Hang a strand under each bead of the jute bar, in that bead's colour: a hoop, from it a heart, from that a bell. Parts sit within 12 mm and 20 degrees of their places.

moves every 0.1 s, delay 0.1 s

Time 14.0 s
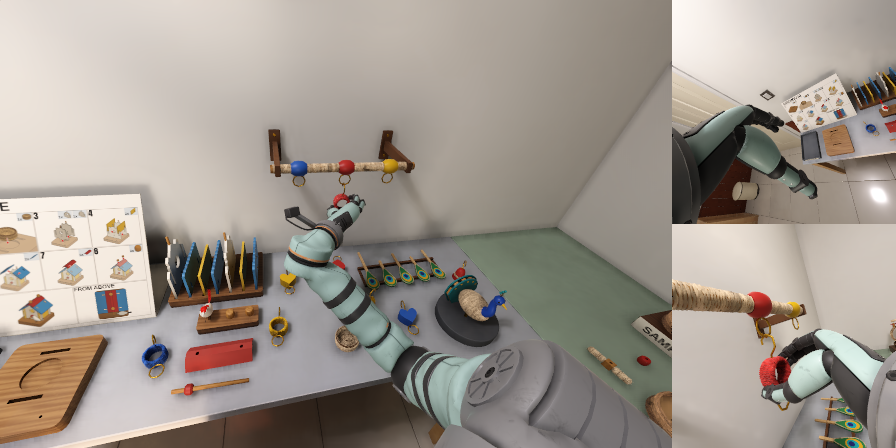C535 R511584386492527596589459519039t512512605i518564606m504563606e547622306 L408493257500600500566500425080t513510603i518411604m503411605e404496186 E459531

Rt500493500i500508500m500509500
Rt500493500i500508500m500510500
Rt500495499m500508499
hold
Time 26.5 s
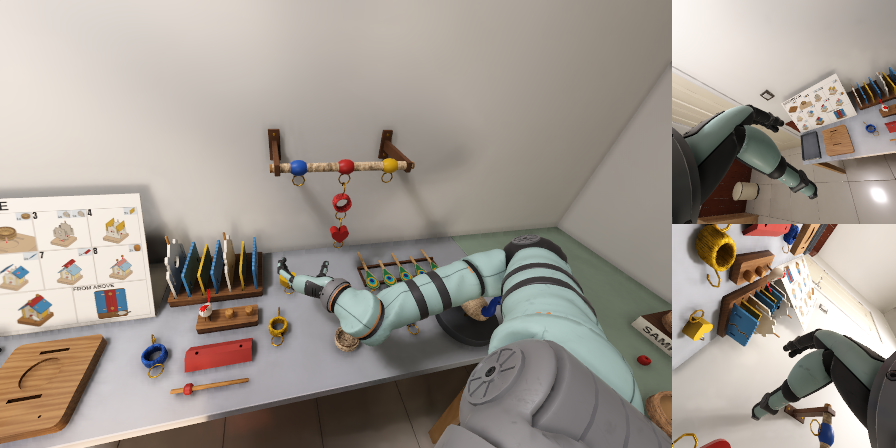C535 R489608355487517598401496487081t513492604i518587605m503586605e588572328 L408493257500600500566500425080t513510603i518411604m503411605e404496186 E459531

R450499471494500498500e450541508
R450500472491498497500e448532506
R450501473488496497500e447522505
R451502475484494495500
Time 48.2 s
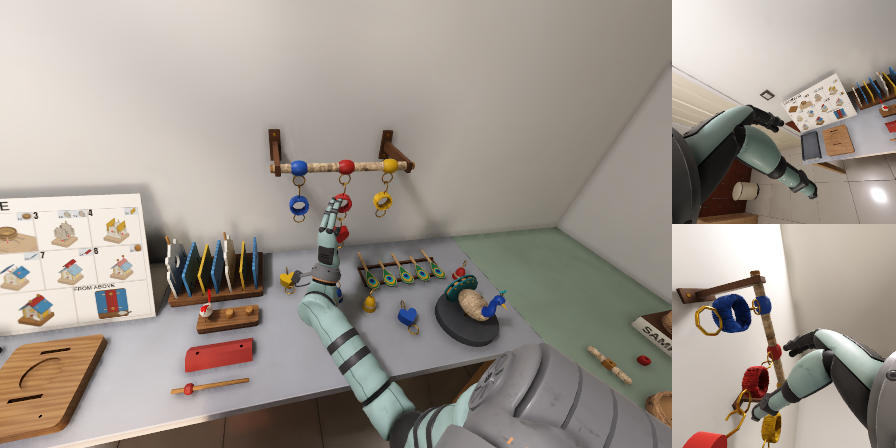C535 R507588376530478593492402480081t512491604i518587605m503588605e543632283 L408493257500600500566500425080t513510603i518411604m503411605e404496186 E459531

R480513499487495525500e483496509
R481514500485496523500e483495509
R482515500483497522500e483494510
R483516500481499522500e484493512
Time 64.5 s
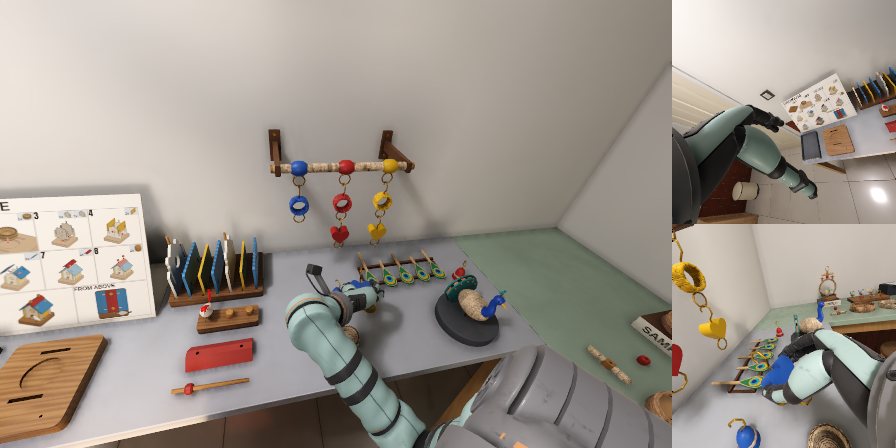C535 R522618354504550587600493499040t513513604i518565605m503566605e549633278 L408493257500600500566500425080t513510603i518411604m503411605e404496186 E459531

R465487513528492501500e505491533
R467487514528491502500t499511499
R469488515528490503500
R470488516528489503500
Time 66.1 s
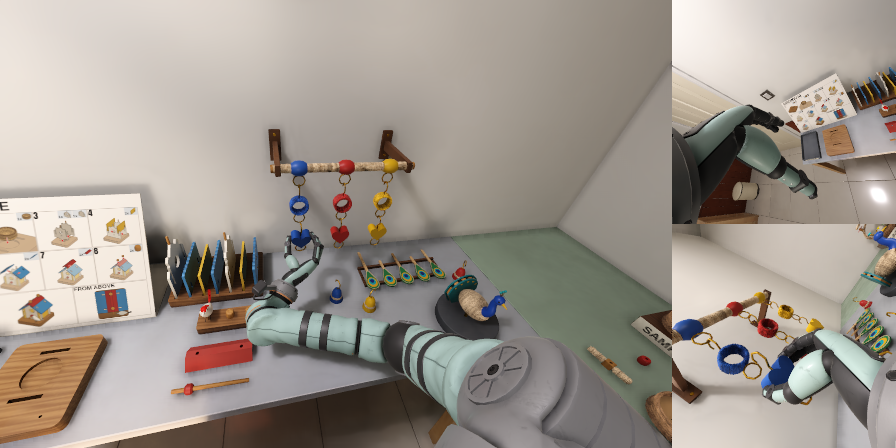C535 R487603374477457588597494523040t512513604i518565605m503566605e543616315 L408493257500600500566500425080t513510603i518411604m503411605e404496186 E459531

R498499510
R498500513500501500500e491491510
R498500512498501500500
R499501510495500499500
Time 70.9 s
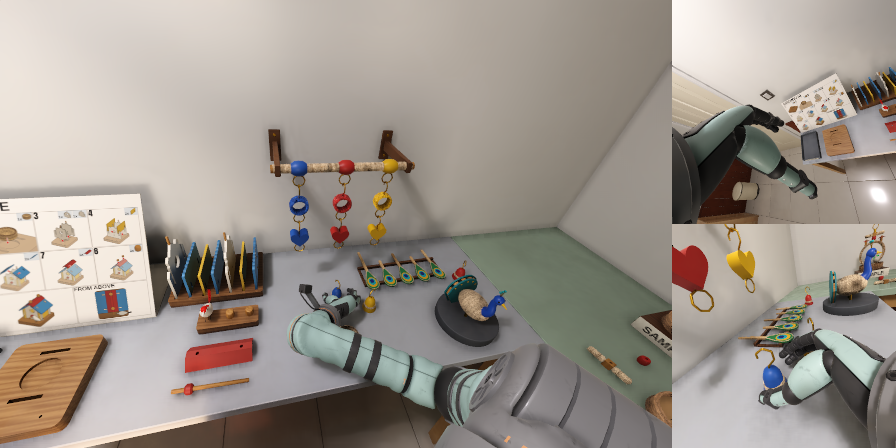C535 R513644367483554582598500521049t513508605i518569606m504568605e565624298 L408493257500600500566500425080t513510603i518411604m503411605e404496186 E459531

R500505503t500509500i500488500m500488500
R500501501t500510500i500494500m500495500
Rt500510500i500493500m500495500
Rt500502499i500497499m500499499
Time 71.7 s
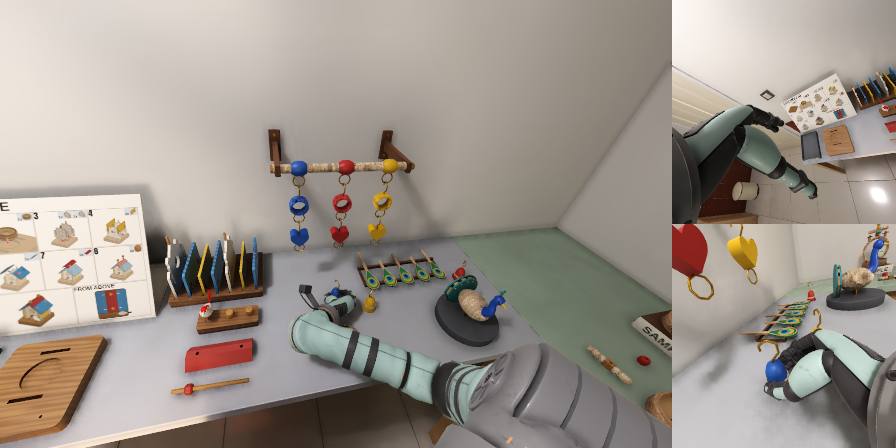C535 R513646369482554582598500521025t513518604i517554605m504557605e564623300 L408493257500600500566500425080t513510603i518411604m503411605e404496186 E459531

R500494498
R499489498t500510498
R495483498499502501500
R485481500500506502500
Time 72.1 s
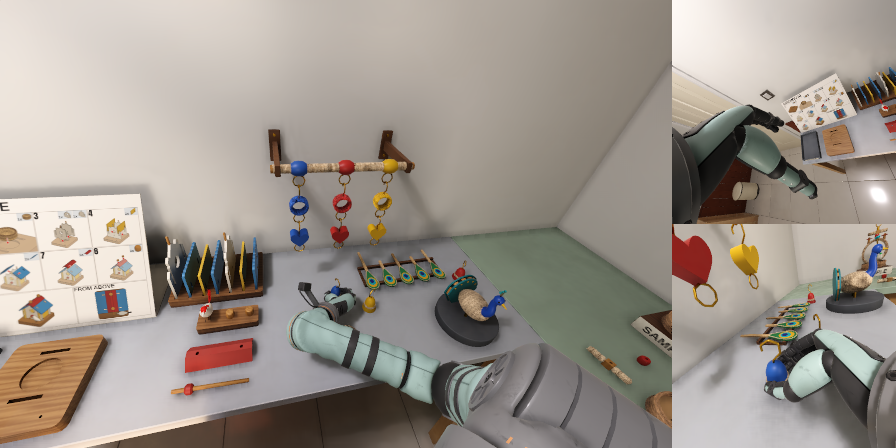C535 R512643368483555582598500521024t513519604i518554605m504556605e564623300 L408493257500600500566500425080t513510603i518411604m503411605e404496186 E459531

R473483502502510503500m500494498
R462483504503514503500e434509493
R456481505504516502500e421503489
R460481505505514501500e431492495
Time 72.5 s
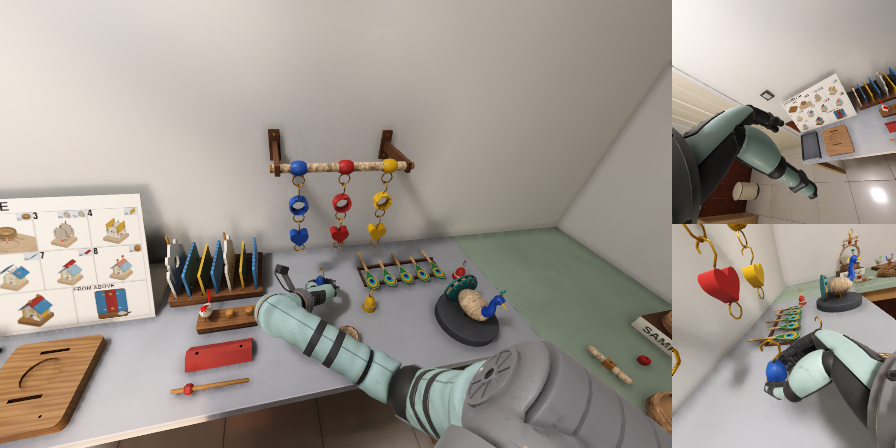C535 R501636370492552585600504507024t513519604i518554605m504556605e545626299 L408493257500600500566500425080t513510603i518411604m503411605e404496186 E459531

R470481507505511500500e449487501
R482485508504507500500e468488505
R493492508
R499496506
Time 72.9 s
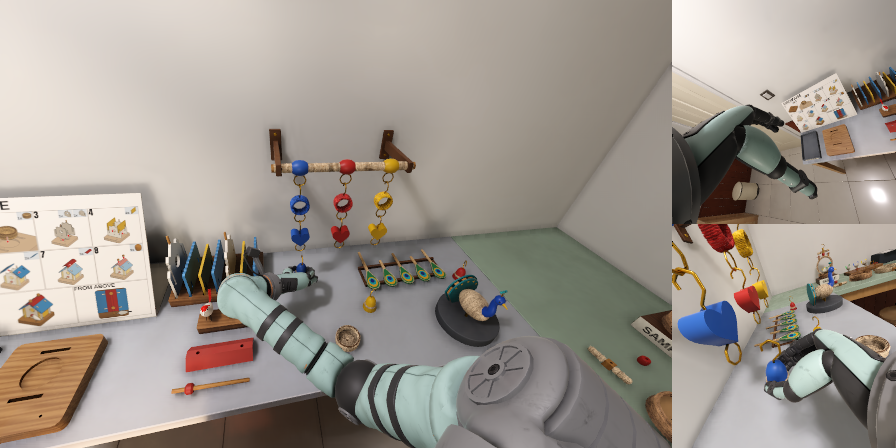C535 R488629374508547588599504489024t513519604i518554605m504556605e522622299 L408493257500600500566500425080t513510603i518411604m503411605e405496186 E459531

hold
hold
hold
R500499502501500500500
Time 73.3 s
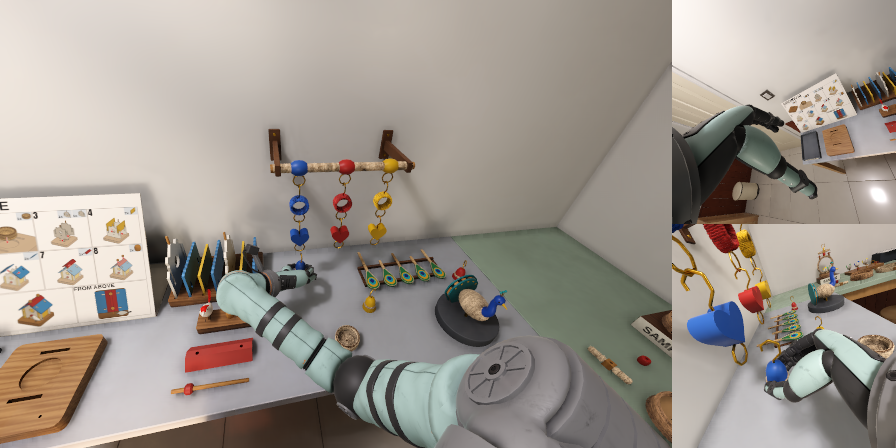C535 R488629375507547588599505489024t513519604i518554605m504556605e521621300 L408493257500600500566500425080t513510603i518411604m503411605e405496186 E459531

R500499507501499500500
R499499511501499500500
R499500514501499500500
R498501514499499500500
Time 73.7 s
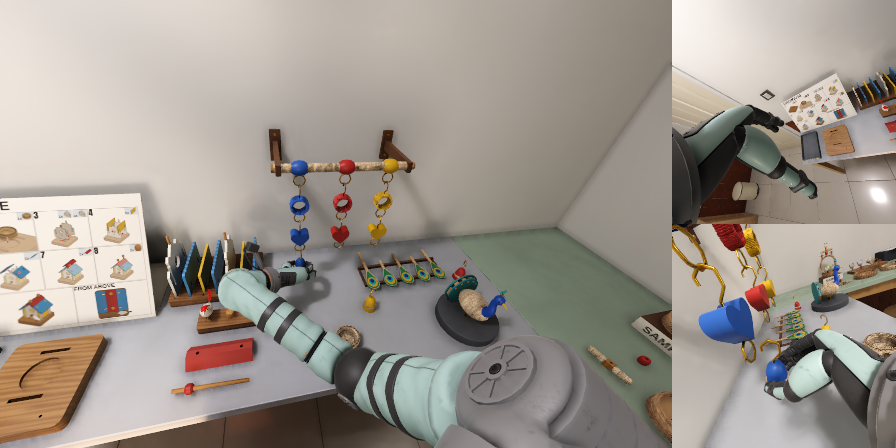C535 R487629379507545589599504490024t513519604i518554605m504556605e521619303 L408493257500600500566500425080t513510603i518411604m503411605e405496186 E459531

R498501511496500500500
R499503505492500498500
R500504500489499497500
R501504497490499498500
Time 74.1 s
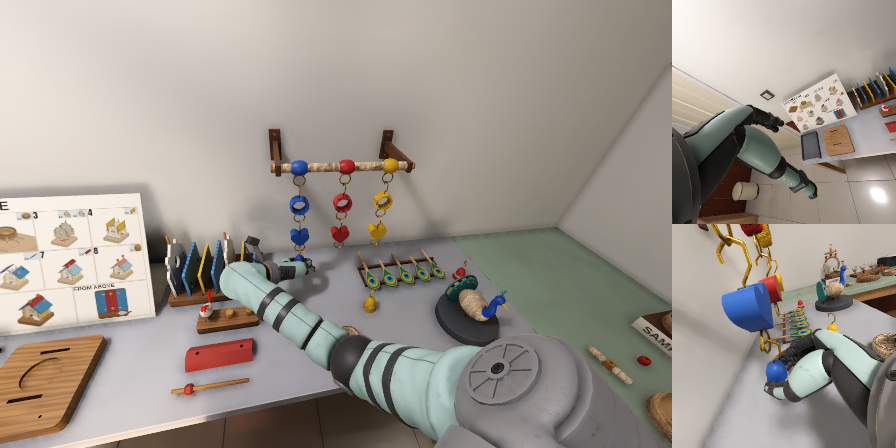C535 R486631382508553585600501490024t513519604i518554605m504556605e519616307 L408493257500600500566500425080t513510603i518411604m503411605e405496186 E459531

R502502497494500499500
hold
hold
Rt499510498i500496499m500493497
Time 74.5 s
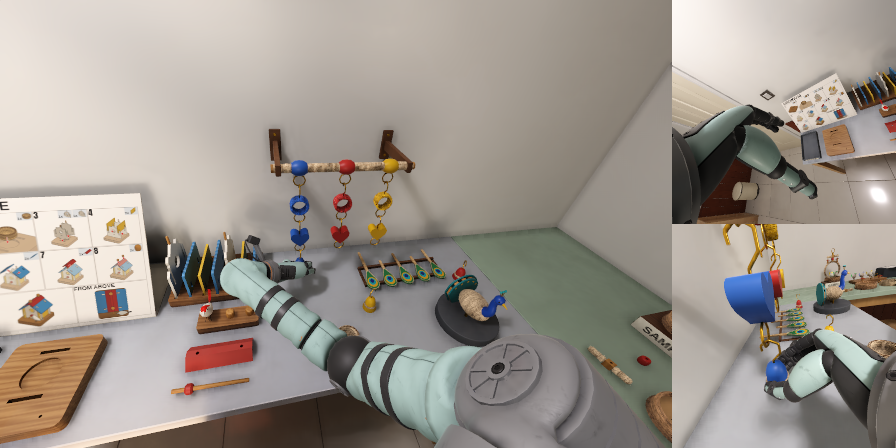C535 R486632382508559580600499491024t513519604i518554605m504556605e518616306 L408493257500600500566500425080t513510603i518411604m503411605e405496186 E459531

hold
Rt499508498i500497499m500495498
R501499499t500503500i500499500m500499500
R501500499t501500500i500501500m500501500
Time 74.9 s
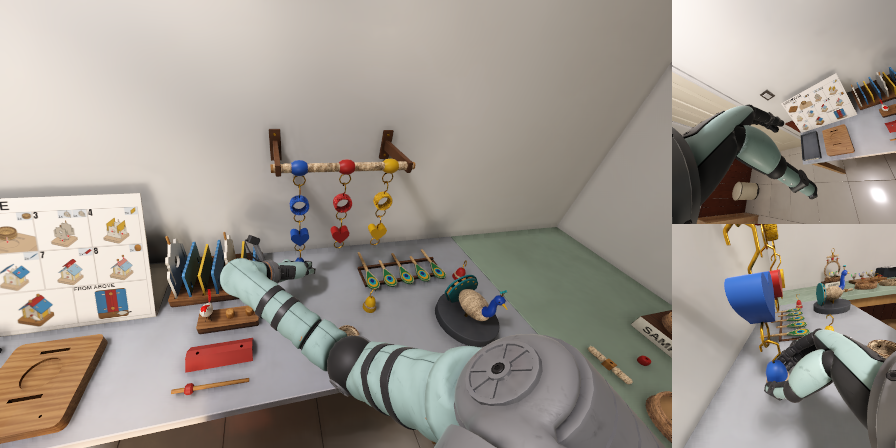C535 R486632382508559580600499491024t512518604i518553605m503556605e518616306 L408493257500600500566500425080t513510603i518411604m503411605e405496186 E459531

Rt501499500i500502500m500502500
Rt500498500i500502500m500502500
R501499500t500498500i500503500m500503500
Rt500495500i500508500m500507500
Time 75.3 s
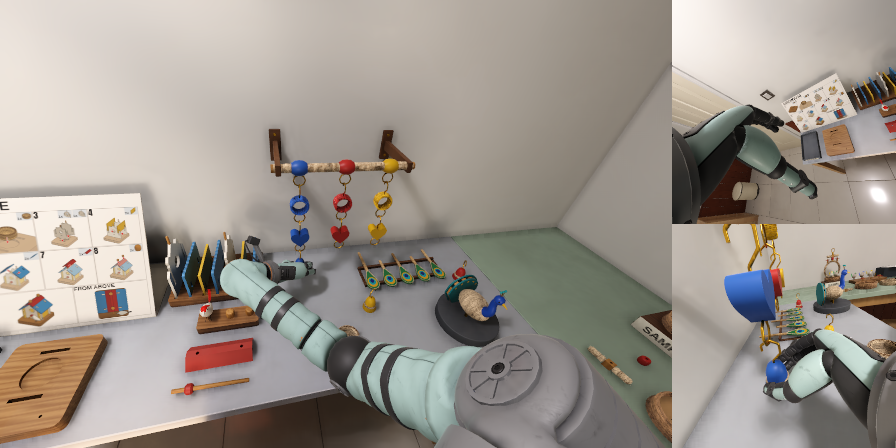C535 R486633382508559581600499491028t513516604i518555605m503558605e518616306 L408493257500600500566500425080t513510603i518411604m503411605e405496186 E459531

Rt500491500i500513500m500511500
Rt500494500
hold
hold
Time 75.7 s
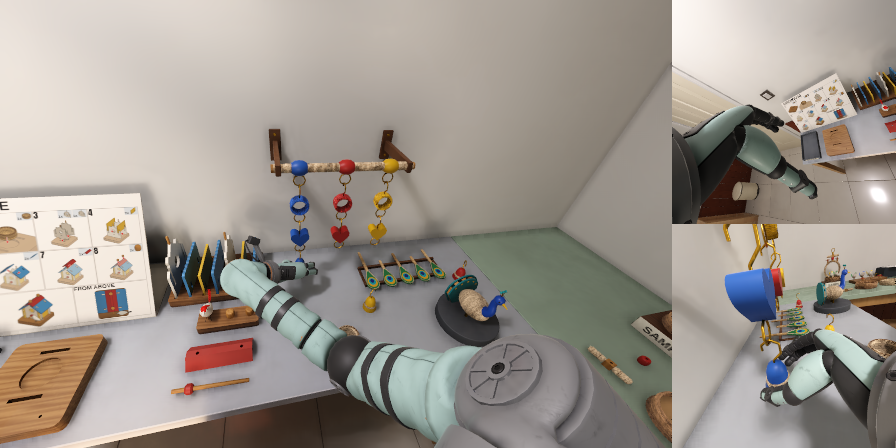C535 R486633382508559581600499491045t513510605i518566605m503568605e518616306 L408493257500600500566500425080t513510603i518411604m503411605e405496186 E459531

R500498496t500501500m500499500
R500498492t500495500i500506501m500505500
R501498485t500490500i500511501m500510500
R504498478500499501500t500487500i500513500m500513500
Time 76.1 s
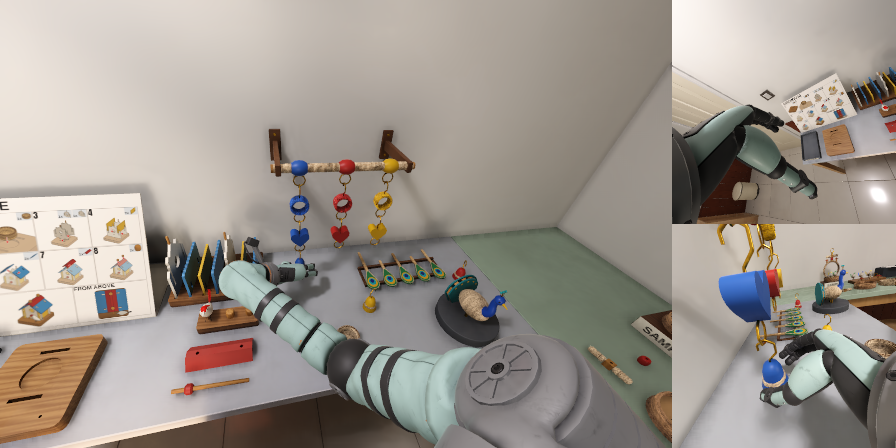C535 R486633380508559580600499491051t513508605i518572605m503571606e518617305 L408493257500600500566500425080t513510603i518411604m503411605e405496186 E459531

R512496475
R522495474500498502500e520519477
R534494477500497502500e532520478
R544494481501497502500
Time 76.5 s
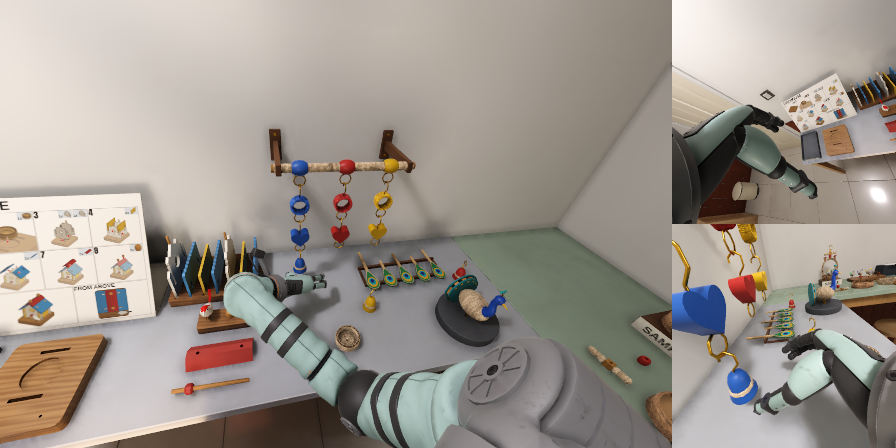C535 R493632369504559580600502494074t513496605i518582605m503582605e523624295 L408493257500600500566500425080t513510603i518411604m503411605e405496186 E459531

R549494484
R551494485502499500500
R551495484502501499500
R548497482502502498500
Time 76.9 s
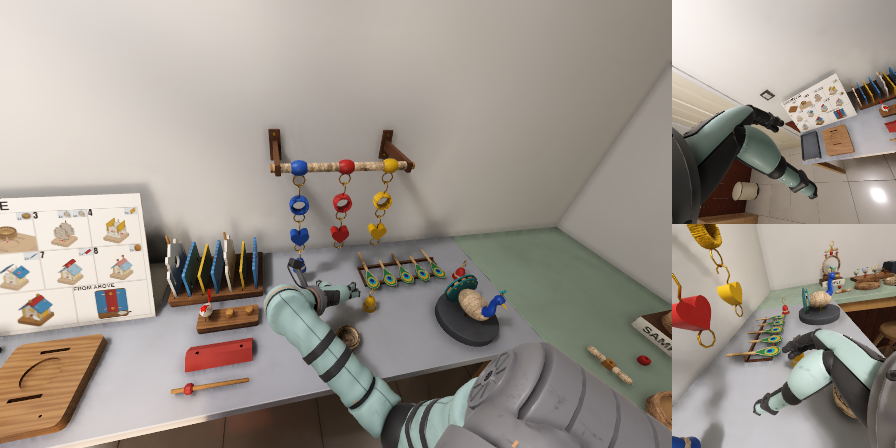C535 R514629361500558582600504497074t513496604i518583605m503583605e541631286 L408493257500600500566500425080t513510603i518411604m503411605e404496186 E459531

R543501482502503498500e538502482
R537506484502504498500
R527510490502503498500
R517511495501502498500e516498493
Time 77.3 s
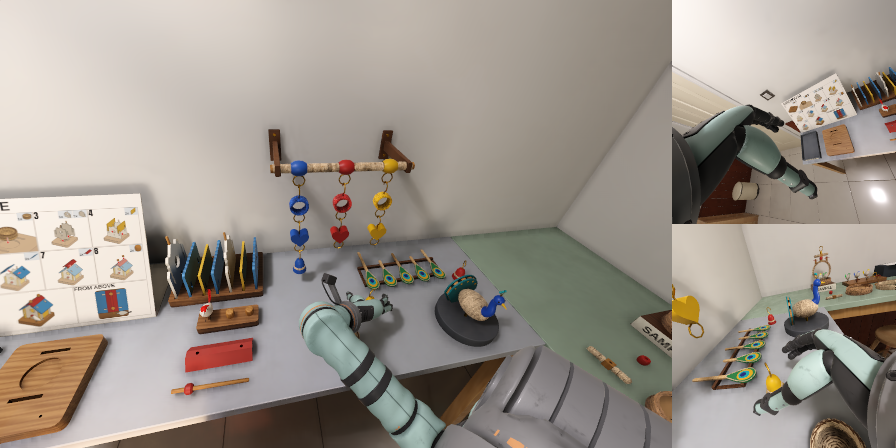C535 R530630355504556583600502494074t513496604i518583605m503583605e558632277 L408493257500600500566500425080t513510603i518411604m503411605e404496186 E459531

R509509500e505500494
R503507502e500501497
R501503501
hold
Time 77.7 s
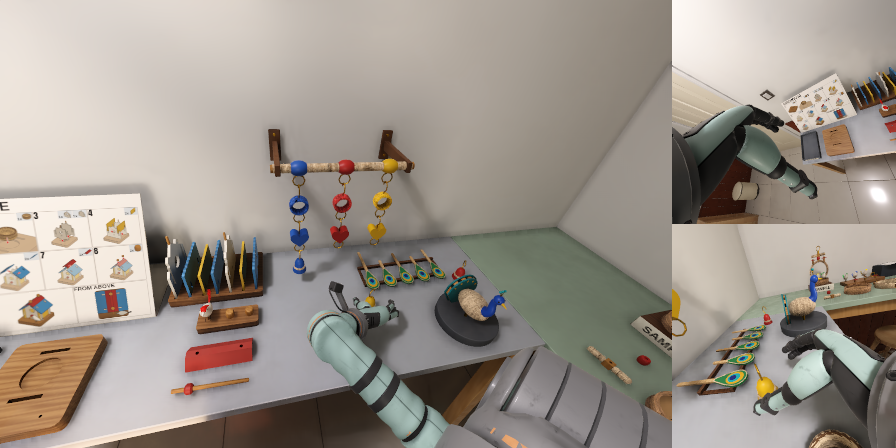C535 R534635355507555583600500492074t513496604i518583605m503583605e562632275 L408493258500600500566500425080t513510603i518411604m503411605e404496186 E459531

hold
R500507506t500503500i500496500m500498500
R500516512500501500500t500508500i500491500m500492500
R501519514t500512500i500487500m500488500
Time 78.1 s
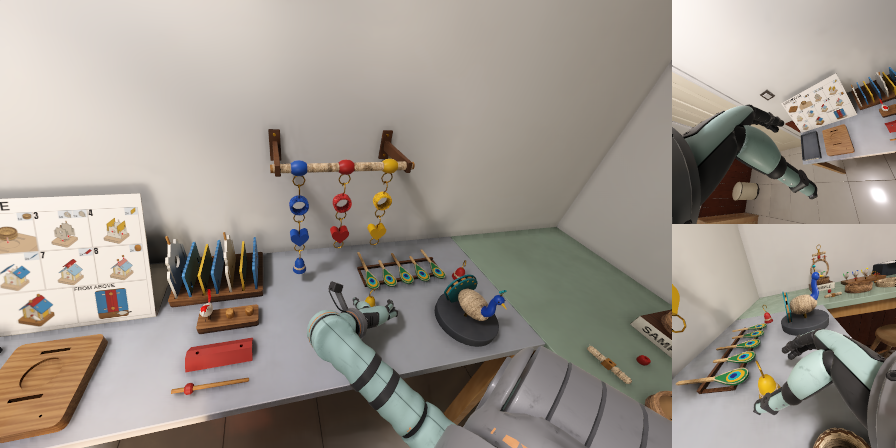C535 R534638357507555583600500492071t513497605i518580605m503582605e563632277 L408493257500600500566500425080t513510603i518411604m503411605e404496186 E459531

R502519514500501501500t500511500i500488500m500488500
R502514511t500511500i500488500m500488500
R502508506t500511500i500488500m500488500
R501502502500500500500t500511500i500488500m500488500
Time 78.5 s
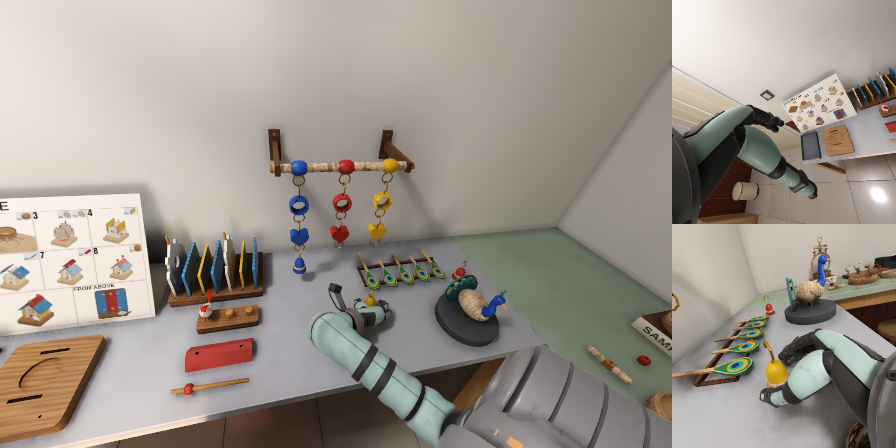C535 R535645362508555583600500490043t513510605i518565605m503567606e565630283 L408493257500600500566500425080t513510603i518411604m503411605e404496186 E459531

Rt500510500i500495500m500489500
Rt500509500i500495500m500494500
R501499499t500499500i500499500m500499500
Rt500503498i500497499m500498498
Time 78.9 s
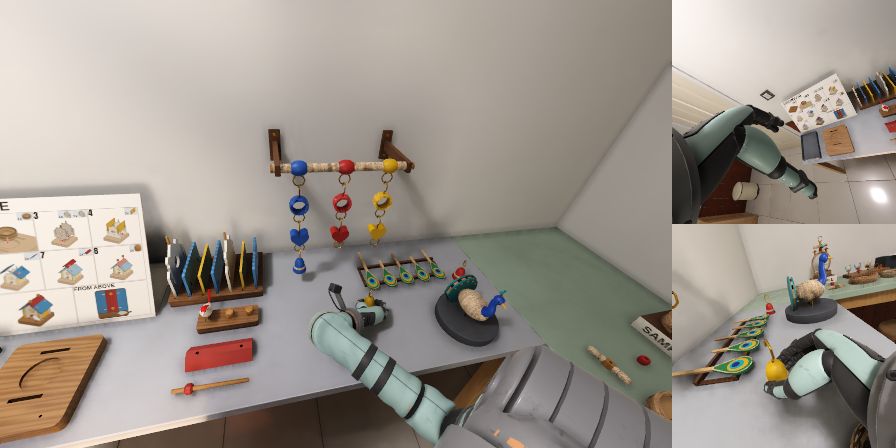C535 R535646363508554583599500490026t513519605i518557605m503558606e565630284 L408493257500600500566500425080t513510603i518411604m503411605e404496186 E459531

Rt500507498i500495499m500496498
Rt500511497i500494498
R500495499t500510498
R500491498t500511498i499494499m501495499
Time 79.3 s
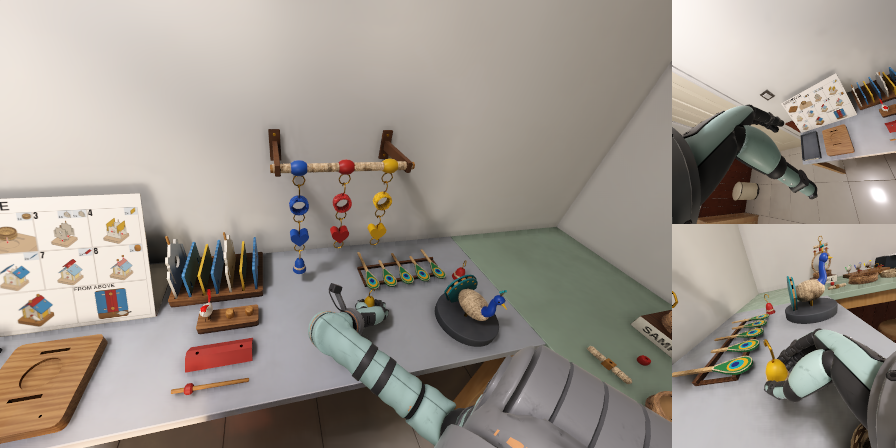C535 R535646363508555583600500490024t513519604i518554605m503558605e565630284 L408493257500600500566500425080t513510603i518411604m503411605e404496186 E459531

R500485497502498500500t500510498i499495499m501494499
R500480496504496500500
R500478496509493499500
R500479498514489499500e530489508
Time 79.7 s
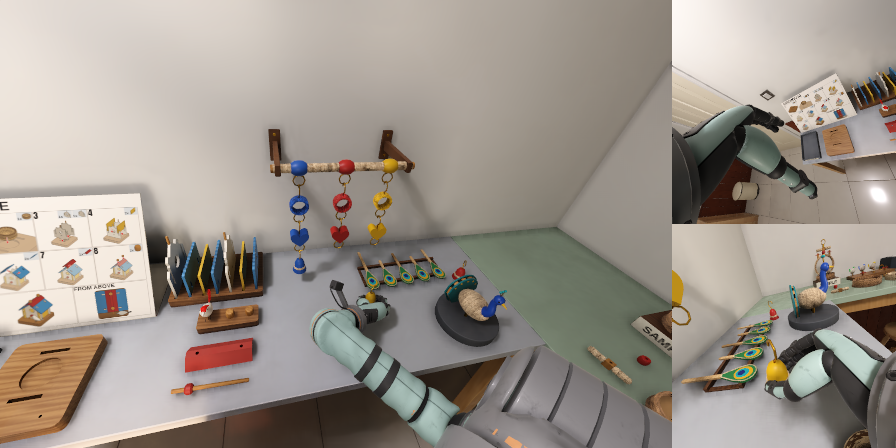C535 R535639362505551586600500494023t513520604i517554605m504557606e566630282 L408493257500600500566500425080t513510603i518411604m503411605e404496186 E459531

R500484503517484498500e541480516
R501489508519481496500e544473520
R503492512519479495500
R504494515516478494500
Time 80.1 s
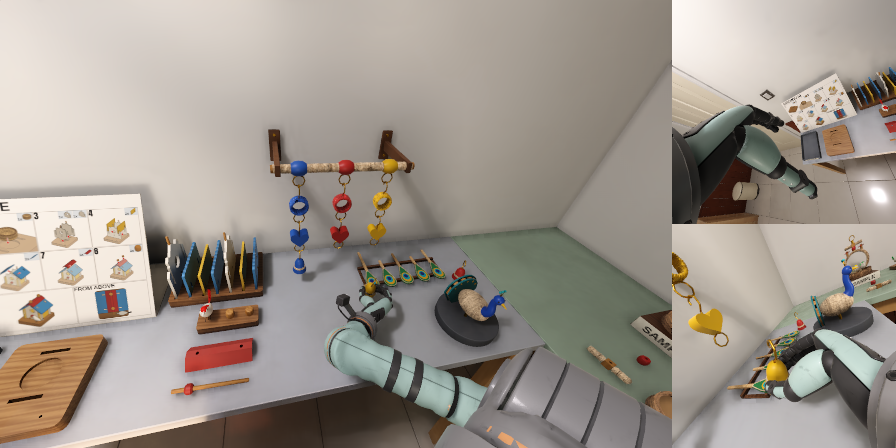C535 R534632364483527595598494519023t513519604i517554605m504557606e582622288 L408493257500600500566500425080t513510603i518411604m503411605e404496186 E459531

R506495518511477492500
R508496521505477490500
R510495522497477490500
R512494522490478491500
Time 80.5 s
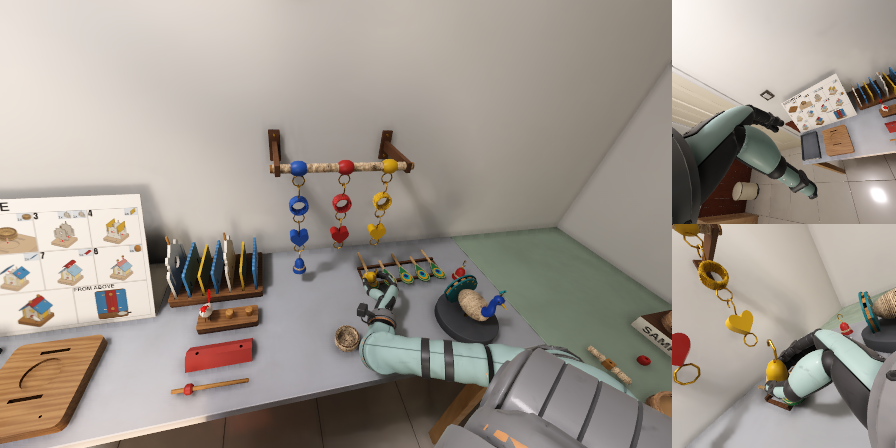C535 R535631373454519587584478550023t513519604i517554605m504557606e597605299 L408493258500600500566500425080t513510603i518411604m503411605e404496186 E459531

R511492521484481492500
R509492521482484493500
R505493520485488495500
R503493518489493497500
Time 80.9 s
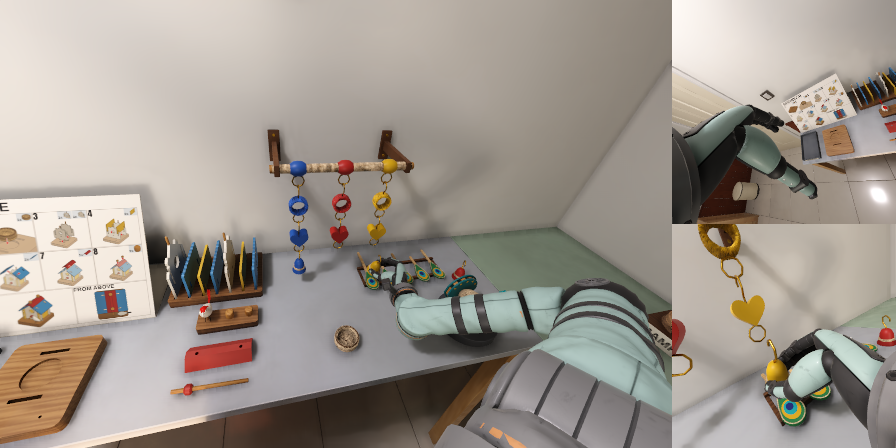C535 R539630381437540566566482573023t513519604i517554605m504557606e605577310 L408493258500600500566500425080t513510603i518411604m503411605e404496186 E459531

R501495513494496499500
R499497508
R499498503499500499500
hold
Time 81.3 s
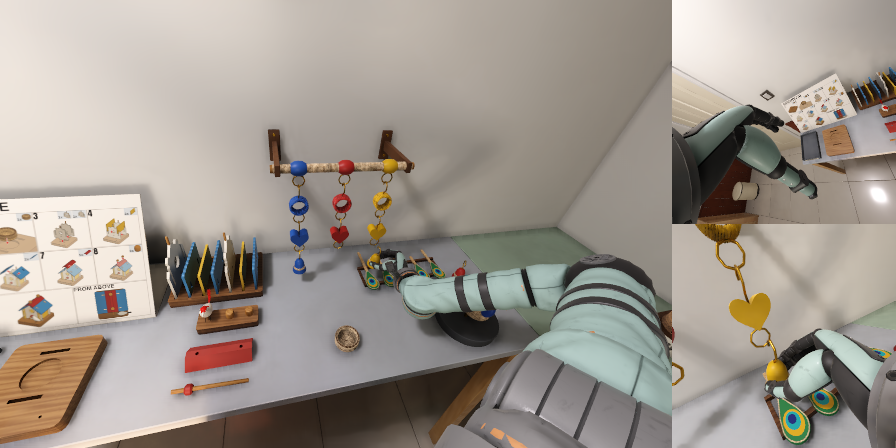C535 R539629387433548557560489579023t513519604i517554605m504557606e605568314 L408493258500600500566500425080t513510603i518411604m503411605e404496186 E459531

hold
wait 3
R499497498
hold
hold
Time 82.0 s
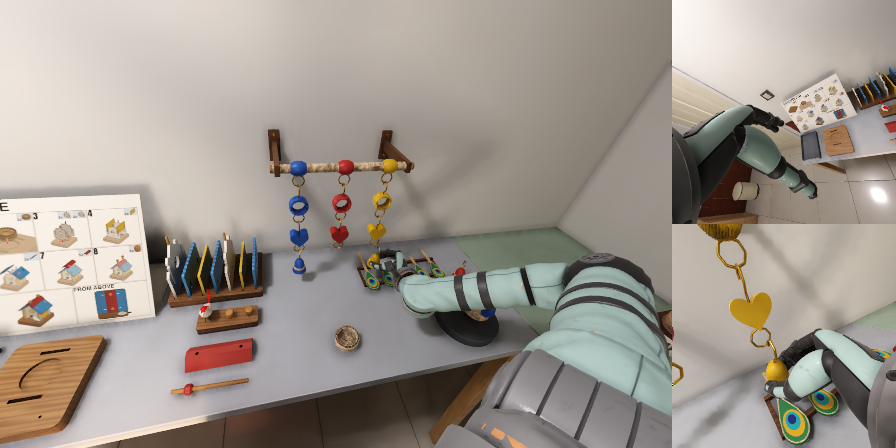C535 R539629387434549557560489579023t513519604i517554605m504557606e604568314 L408493258500600500566500425080t513510603i518411604m503411605e404496186 E459531

R500498499
hold
R500498500
R499498503
R498498507500500499500
R497499511501501498500
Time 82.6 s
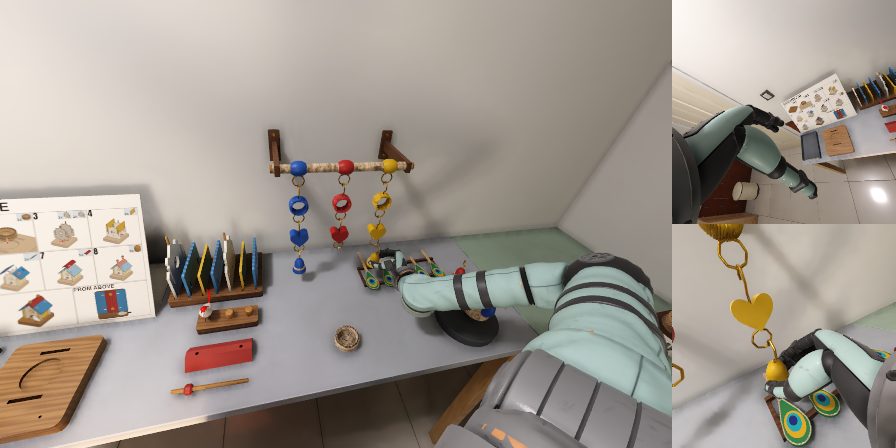C535 R538628388434549557560489579023t513519604i517554605m504557606e604568314 L408493258500600500566500425080t513510603i518411604m503411605e404496186 E459531

R497499512499501498500
R497501510496500498500
R498502506493500498500
R500504501490500498500
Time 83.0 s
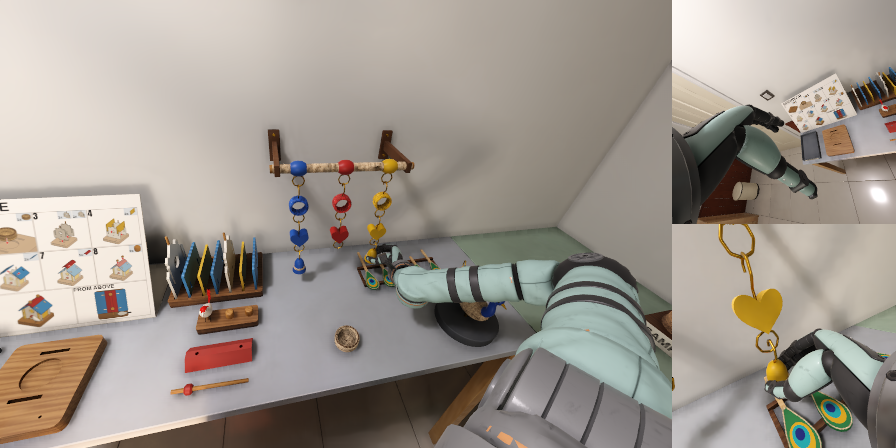C535 R537629393436552556560489579023t513519604i517554605m504557606e602570316 L408493258500600500566500425080t513510603i518411604m503411605e404496186 E459531

R501504497491500498500
R501502497494500498500
R500500498496500499500
hold
